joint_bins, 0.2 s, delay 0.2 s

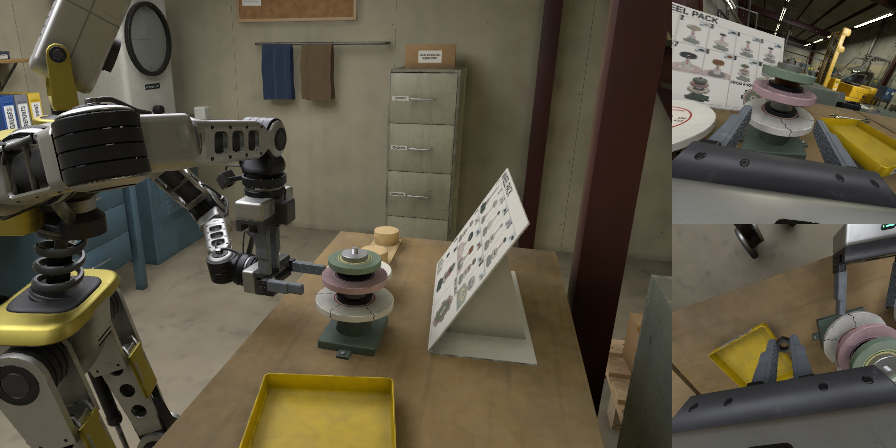R joints 110 39 -106 109 -76 83 -93, 410 -140 202, 0 0 -100, 34 94 0, 18. L joints 30 33 -78 109 -62 -50 -80, 465 12 105, 91 -41 5, -41 -91 0, 86. Torso joints 460. Base. Camera 530 -949 544, -1 95 -32, 100 1 -1

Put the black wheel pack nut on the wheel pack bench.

122 141 120 144 116 121 161 0 136 116 132 109 133 136 130 199 128 128 128 128
